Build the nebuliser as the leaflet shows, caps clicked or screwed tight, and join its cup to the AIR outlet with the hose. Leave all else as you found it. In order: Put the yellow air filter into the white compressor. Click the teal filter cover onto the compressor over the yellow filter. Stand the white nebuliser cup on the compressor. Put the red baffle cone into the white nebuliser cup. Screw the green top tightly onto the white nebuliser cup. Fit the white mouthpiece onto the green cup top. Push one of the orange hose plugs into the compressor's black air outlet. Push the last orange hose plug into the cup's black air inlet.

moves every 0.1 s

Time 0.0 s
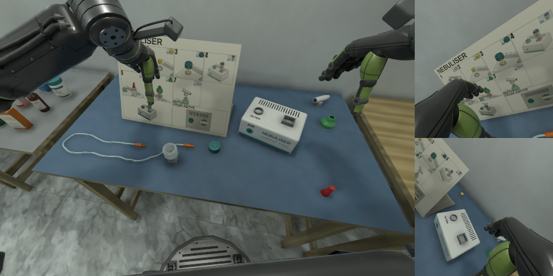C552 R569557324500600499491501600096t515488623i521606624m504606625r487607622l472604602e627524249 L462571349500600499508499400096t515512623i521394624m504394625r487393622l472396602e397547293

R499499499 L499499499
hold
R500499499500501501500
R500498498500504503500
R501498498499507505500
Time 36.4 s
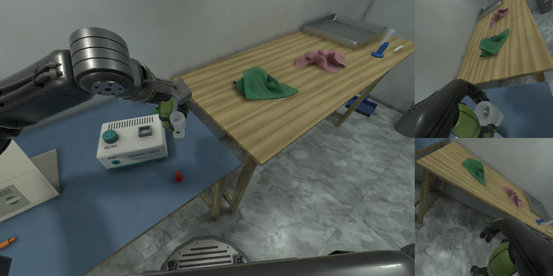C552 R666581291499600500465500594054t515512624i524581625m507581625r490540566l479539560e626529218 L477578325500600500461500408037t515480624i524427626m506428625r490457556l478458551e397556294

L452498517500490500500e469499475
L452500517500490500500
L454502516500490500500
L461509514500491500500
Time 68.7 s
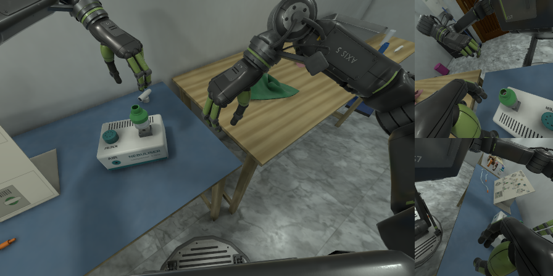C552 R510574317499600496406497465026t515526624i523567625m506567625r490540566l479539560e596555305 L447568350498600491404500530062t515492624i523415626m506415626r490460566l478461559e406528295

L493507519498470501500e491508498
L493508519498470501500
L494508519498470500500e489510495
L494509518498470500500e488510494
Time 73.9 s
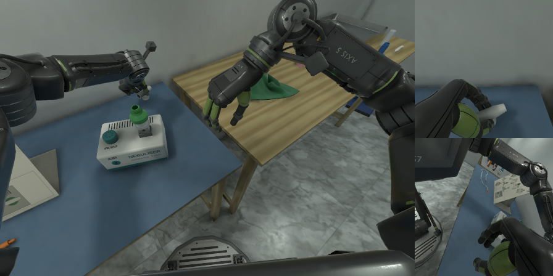C552 R510574317499600496406497465026t515526624i523567625m506567625r490540566l479539560e596555305 L433608394516594530588500453016t515472624i524440625m507440626r491459557l478459551e416541302

L508461470500513500500t502477493i498510496m499511495e469468479
L509461466500515500500t502477493i498511496m499512495r499499499e469470476
L510463465499515500500t502479494r500498499
L510463465499515500500
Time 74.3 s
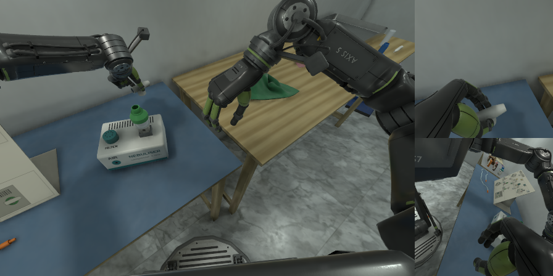C552 R510574317499600496406497465026t515526624i523567625m506567625r490540566l479539560e596555305 L437592380522594526576500435016t515471624i524440625m506440626r490457556l478458551e403528292

L511463465499515499500
L511464464500515499500t502481494i498509497m499511495e477482472
L511466462500515500500t502482495m499510495
L511466461499515500500t502483495i498508497
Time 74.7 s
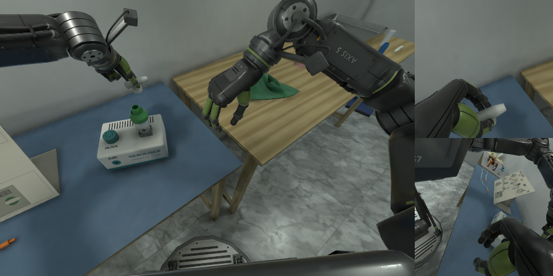C552 R510574317499600496406497465026t515526624i523567625m506567625r490540566l479539560e596555306 L442577364527594521560500420016t515472624i523440625m506441626r490457556l478458551e392520280

L512467461499514500500t502484496m500509496
L513469461499515500500
L513471460500515500500t501482495e485493474
L513475458500515500500e486494474
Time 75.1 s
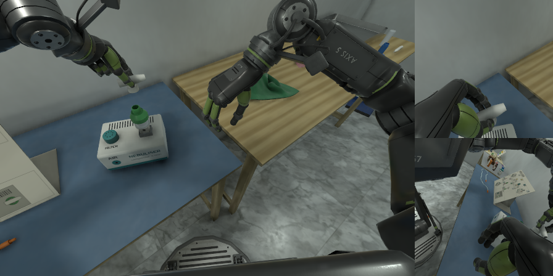C552 R510574317499600496406497465026t515526624i523567625m506567625r490540566l479539560e596555306 L447565350531594515544500410016t515472625i523440625m506441626r490457556l478458551e385517269

L513481457499514500500
L511499464499513500500t501483495
L508515475499512500500
L504514488499507500500
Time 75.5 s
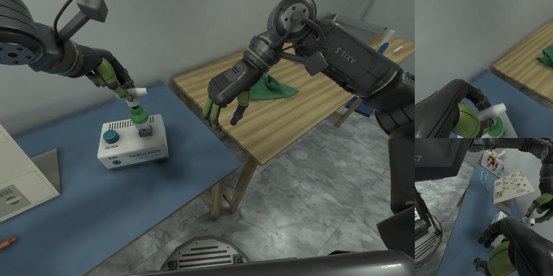C552 R510574318499600496406497465026t515526624i523567625m506567625r490540566l479539560e596556306 L452565334533594508525499403016t515472625i523440625m506441626r490457556l478458551e379519261

L502505496
hold
hold
L500501500502500500500
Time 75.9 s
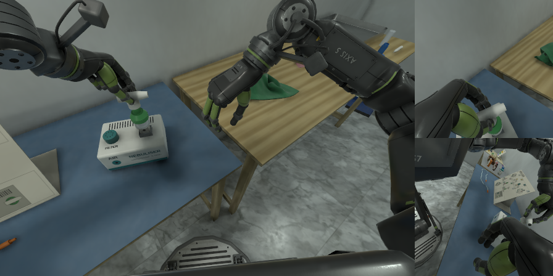C552 R510574317499600496406497465026t515526624i523567625m506567625r490540566l479539560e596555306 L452566334533594508524500403016t515472624i523440625m506441626r490457556l478458551e379520261

L499504501504500500500
L498507501503499500500
L499508500
L500508499
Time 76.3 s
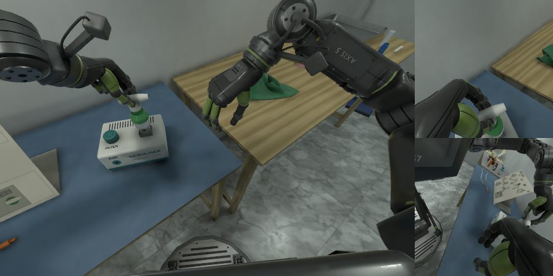C552 R510574317499600496406497465026t515526624i523567625m506567625r490540566l479539560e596555306 L451569335533594511525503403016t515472624i523440625m506441626r490457556l478458551e378522261

L501509499
L501510498500500500500t501482494m499510495
L501511498t501480494i499510497m499511495
L500513498t501479494i499511497m499512495
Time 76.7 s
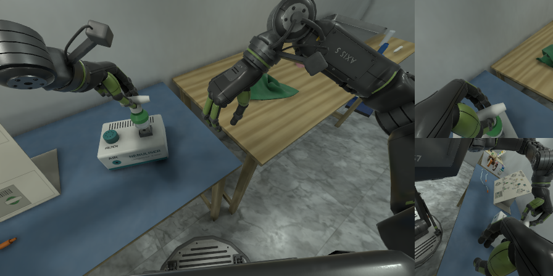C552 R510574318499600496406497465026t515526624i523567625m506567625r490540566l479539560e596556306 L451571335533593513525504403016t516471624i524439626m506440626r490457556l478458551e377523262

L500515498t501476492i498513496m499514494e501501502
L500517497t501476492
L501516497t501477492
L501517497t501478493m500513495
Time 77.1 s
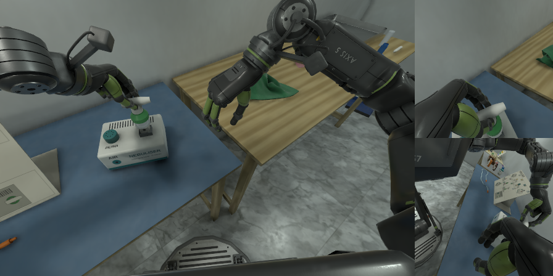C551 R510574318499600496406497465026t515526624i523567625m506567625r490540566l479539560e595556306 L451572335534593514525506403015t517471624i524440626m505440626r490457556l478458551e377523262

L500518498i498512496
Lt500478493
Lt500479493
L501512498
L500506498
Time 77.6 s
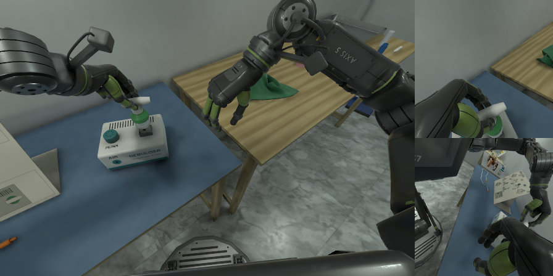C551 R510574318499600496406497465026t515526624i523567625m506567625r490540566l479539560e595556307 L451572335533593514525506403016t517471624i524440626m506440626r490457556l478458551e377523262

L500502499
L500500499
L501499499t500480494i498511496m500512495
Lt500482495i499510497m500511495
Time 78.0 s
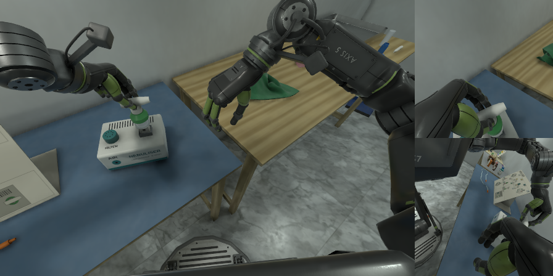C552 R510574318499600496406497465026t515526624i523567625m506567625r490540566l479539560e596555306 L451571335533594512525504403016t516471624i524440626m506440626r490457556l478458551e377523261

Lt500484495i499509497m500510495
Lt500485496i499508498m500509496
Lt500487497i498506498m500508497
Lt500494499i499503499m500504499
L501499499t500500499i501500500m499500500
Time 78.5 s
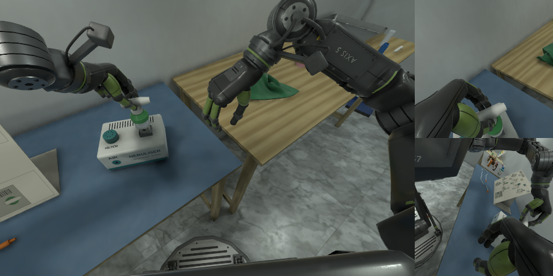C552 R510574317499600496406497465026t515526624i523567625m506567625r490540566l479539560e596555306 L451571335533594512525503403017t516473625i524440626m506441627r490457556l478458551e378523261

Lt500502500i501498500m500497500
L500498499t500504500i500496500m500495500
L500489499500501499500t500510500i500487499m500485499r500502502l500501502
L500475499501503498500t499508500i499488499m500488499r500503504l500501503
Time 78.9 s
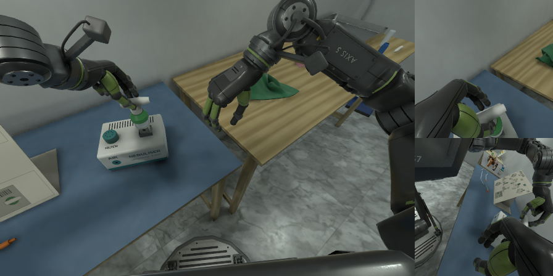C552 R510574317499600496406497465026t515526624i523567625m506567625r490540566l479539560e596555306 L451570334534594511524503403027t516477625i524435626m506434626r490457556l478458551e377522261

L500466499501507496500t499502500i499493500m500493499r500502507l501503504
L499462499501512493500l501501505e494501487
L499460500501515491500r500500503l500500503e494503488
L498459500501515491500r500500502l500500503
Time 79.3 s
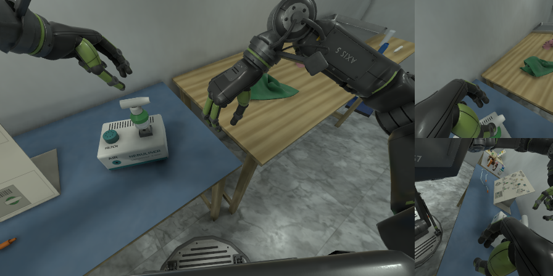C552 R510574317499600496406497465026t515526624i523567625m506567625r490540566l479539560e596555306 L451552335545589505507503400037t515479625i524427626m506427625r490459563l478460557e375523256

L499469500501512493500r500500502
L500485499r500500502l501501502
Lr500500502
Ll500500501
hold
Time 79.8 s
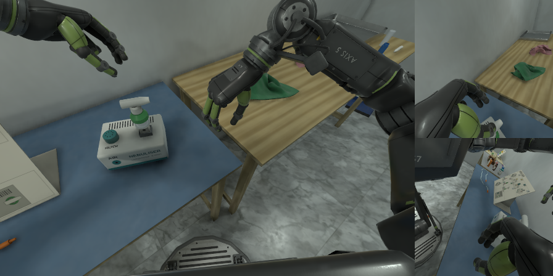C552 R510574317499600496406497465026t515526624i523567625m506567625r490540566l479539560e596555306 L451546335549587502499503400037t515479625i524427626m506427625r490459566l478461559e374524255

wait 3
L502499499
hold
L501499499
hold
B500500501
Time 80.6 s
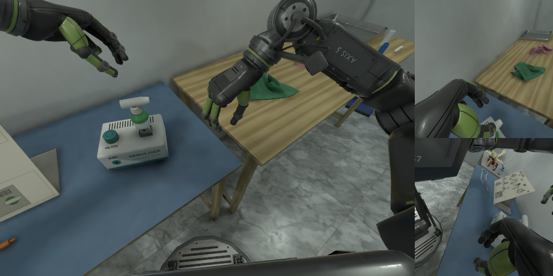C552 R510574317499600496406497465026t515526624i523567625m506567625r490540566l479539560e596555306 L451546335549587502499503400037t515479625i524427626m506427625r490459566l478461559e374524255

B499499507
B498497518
B497495531
B496493543
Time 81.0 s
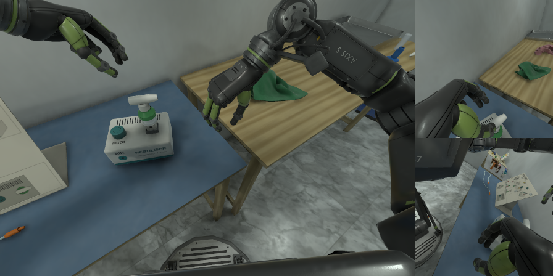C552 R510574317499600496406497465026t515526624i523567625m506567625r490540566l479539560e597555304 L451546334549587502499503400037t515479625i524427626m506427625r490459566l478461559e375524257

B495491553
B494489561
B493488568
B493487574
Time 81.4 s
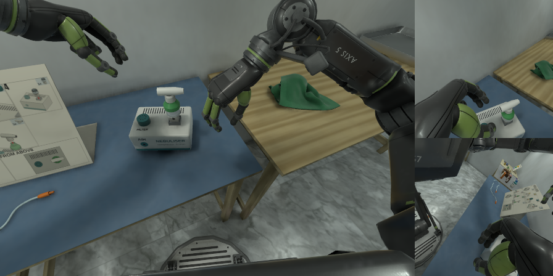C552 R510574317499600496406497465026t515526624i523567625m506567625r490540566l479539560e597555303 L451546334549587502499503400037t515479625i524427626m506427625r490459566l478461559e375524259

B493487577
B493487577
B493487576
B493487573
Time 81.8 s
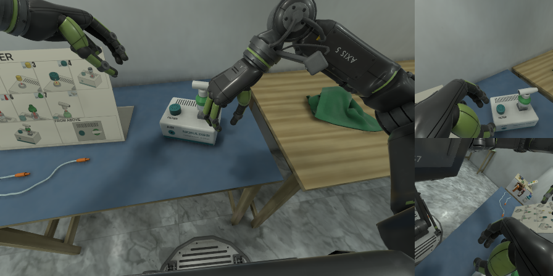C552 R510574318499600496406497465026t515526624i523567625m506567625r490540566l479539560e597555303 L451546335550587502499503400037t515479625i524427626m506427625r490459566l478461559e375524259

B493488568
B494490561
B495492553
B496493543
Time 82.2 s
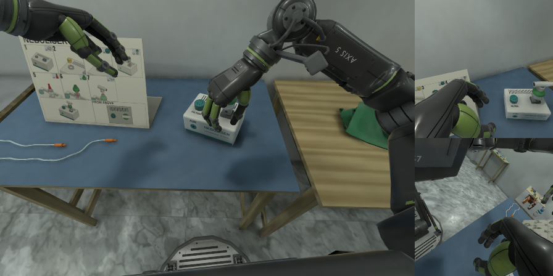C552 R510574318499600496406497465026t515526624i523567625m506567625r490540566l479539560e597555305 L451546335549587503499503400037t515479625i524427626m506427625r490459566l478461559e374524257

B497494531
B498497519
hold
hold
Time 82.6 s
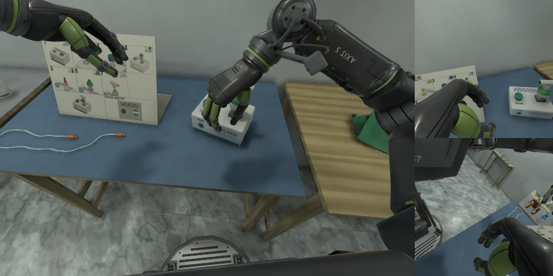C552 R510574318499600496406497465026t515526624i523567625m506567625r490540566l479539560e595555306 L451546335549587502499503400037t515479625i524427626m506427625r490459566l478461559e374524255

hold
hold
hold
hold
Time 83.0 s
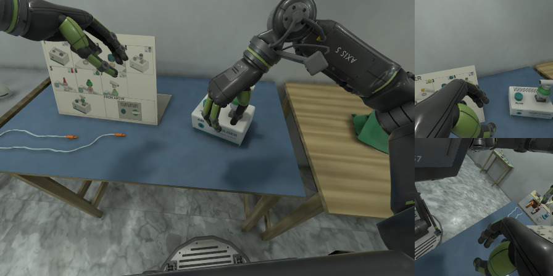C552 R510574317499600496406497465026t515526624i523567625m506567625r490540566l479539560e596555306 L451546335549587502499503400037t515479625i524427626m506427625r490459566l478461559e374524255

Lt499504501i499494501m500506497
Lt499514502i497483502m499520485
Lt499525500i495473500m499526468
Lt500527498i494474497m500522456
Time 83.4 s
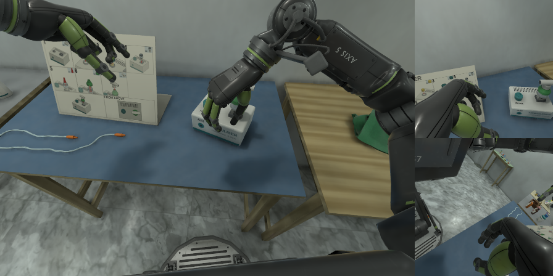C552 R510574317499600496406497465026t515526624i523567625m506567625r490540566l479539560e596555306 L451546335549587502499503400054t514498626i520405627m505451601r490459566l478461559e374524255

Lt501520497i495484496m501510469
Lm501503485
Li498498499m501500494
hold
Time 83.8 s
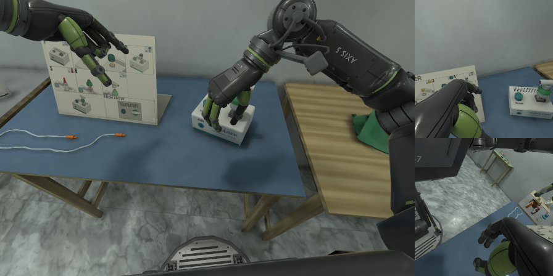C552 R510574317499600496406497465026t515526624i523567625m506567625r490540566l479539560e596555306 L451546335549587502499503400071t515512623i516395624m506457577r490459566l478461559e374524255

Lm500499497
hold
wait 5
R504483513500505502500t500505500i500496500m500496500 L492518503500501500500t500485502i500515501
R508468527500511505500 L483537507500501499500t500483499i500517498
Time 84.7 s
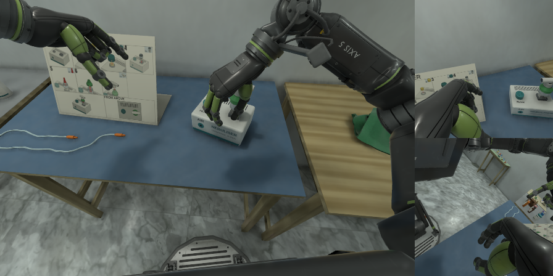C552 R510572320498600496406496467025t515527624i523567625m506567625r490540566l479539560e596554306 L450549335549587502499503400067t516510623i515399625m506456574r490459566l478461559e374525255

R510467539501513506500i500496500m500496500 L478547509500502499500t499484497i500515496
R511474545501513505500t500504500i500496500m500496500 L477547508500502499500t500489491i501514483
R512481549501513505500t500504500i500496500m500496500 L477548508500502499500t500488484i501511485e492521492
R513486551502514506500t500504500i500496500m500496500 L478548508501502499500t501490486i501509489e494518493
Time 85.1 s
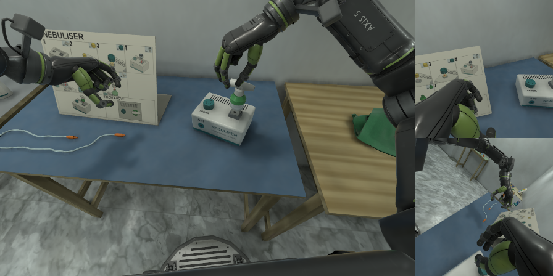C552 R515560342488599498401487489012t515534624i523561625m506560625r490540566l479539560e595550306 L439573340551586500495503400031t516486612i516423609m506456574r490459566l478461559e370536252

R513493552502514506500t500504500i500496500m500496500 L478547508501501499500t501489491i500502497e496516496
R513500551502513505500t500501500i500499500m501500500 L478547509500501499500t500497497i501505499
R512511550503513505500t500506498i500497499m500498499r500500499l500500498 L478547509500502499500t500496500i500501500
R511522546503514505500t500501500i500499500m500499500r499500500l500500499 L478547509500502499500t500495499i501506498m500500499r500500499l500500499
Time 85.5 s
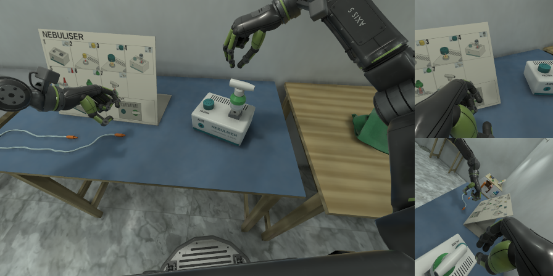C552 R520562364480598504403479509005t515538623i523557625m506558624r490540565l478539559e592550308 L429594344553585499493503400023t516480607i517427607m506456574r490459566l478461559e368543251

R510533538503514505500t500505498i500498499m500497499r500500499 L478547508500502499500t500497500i500502500m500501500r500501500l501500500
R508542528504513504500t501507498i499496499m500496499r500500497l501500497 L479546508500502499500t500494498i501508498m500500499r500500499l501500499
R506548517504513504500t500497501i500501501m500501501r500500501l501500501 L479544508500501499500t500501500i499499501m500500501r500500501l500500501
R503546508504512504500t500499501i500501501m500501501r500500501l500500501 L481539507501501499500
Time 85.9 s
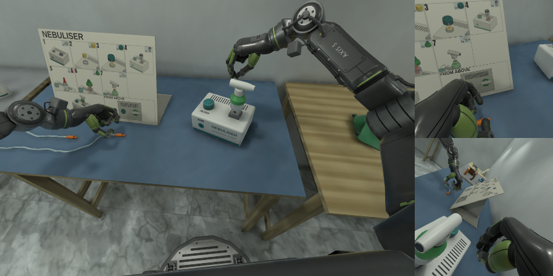C552 R522580375475596513408472526001t515540623i523556625m506556625r490540565l479539558e595560306 L420614347555584497491503400017t516476606i517431607m506456574r490460566l479461559e369551254

R502528502503507503500t500503499i500498499m500499499r500501499l500500499 L489524504i499496501
R501509499501503501500t500499500i500499500m500499500r500500501l500500501
Rt500497501m500500501
Ri501502501
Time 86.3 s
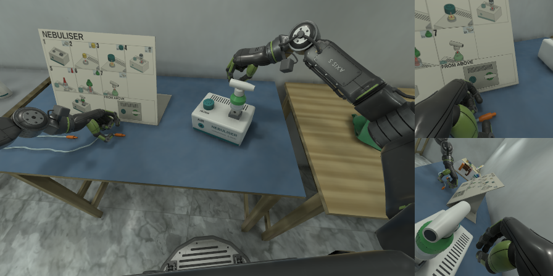C552 R522585376474595515409471530002t515539624i523556625m506556625r490540566l479539559e597564304 L418618348555584498490504401020t516478606i517428607m506456575r490460566l478461560e370555256

hold
hold
R501499499
L501498500
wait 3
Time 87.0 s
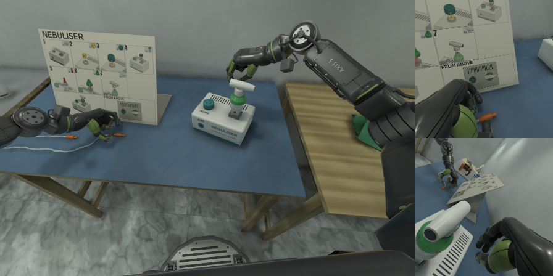C552 R522585376474595515409471530004t515537624i524557625m506556626r490540566l479539560e597564303 L418618348555584498490504401020t516478606i517428607m506456575r490460566l478461560e370555256

L500509498500499501500t501495500i501505500
L499518498500498501500e502504505
L499518498i501505500e502505505
L500510499i500505500e501503502
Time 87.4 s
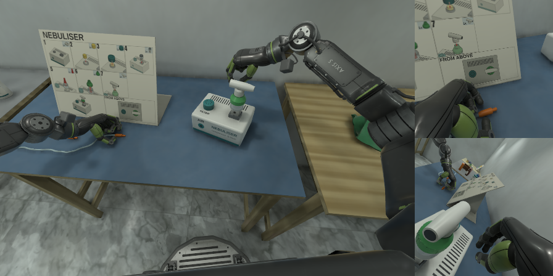C552 R522585376474595515409471530004t515537624i524557625m506556626r490540566l479539560e597564303 L418623348554584499492504400014t517474606i518432607m506456575r490460566l478461560e370556257

R501499499 L500505498t500499500i500505500
Lt499503500i500505500
Lt499504501i501505500
Li501505500
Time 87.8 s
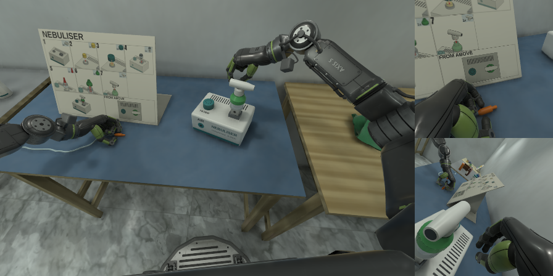C552 R522585376474595515409471530004t515537624i524557625m506556626r490540566l479539560e597564304 L417625348554584499492504400010t518473605i518439608m506456575r490460566l478461560e370556257

Li501505500
Li500505500
Li500505500
Li500505500
